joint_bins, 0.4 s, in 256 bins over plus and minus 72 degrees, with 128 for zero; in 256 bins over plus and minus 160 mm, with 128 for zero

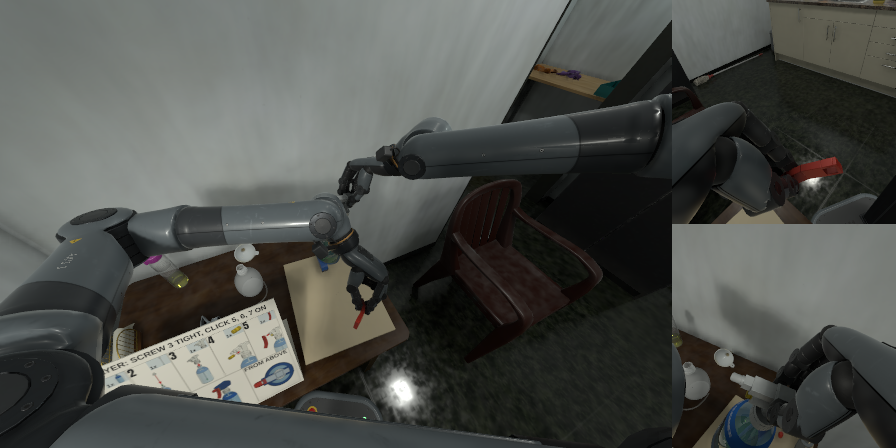R joints 105 61 -104 114 108 -24 39, 544 20 428, -29 36 -89, 82 57 -4, 12, tips 17 32 123, 25 60 125, 6 61 124, -13 53 120. L joints 56 50 -65 125 104 -62 -5, 322 -35 324, -50 5 -86, 1 100 6, 0, tips 16 -36 123, 24 -53 125, 6 -52 124, -14 -43 57. Torso joints 821. Base. Head 6 49. Camera 128 8 804, 66 7 -75, 10 -100 0

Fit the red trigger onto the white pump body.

128 128 128 128 128 128 128 0 128 128 128 128 128 128 128 128 128 128 130 128 125 147 144 133 149 126 145 0 128 128 128 128 129 128 128 128 128 128 128 128 128 128 128 128 128 128
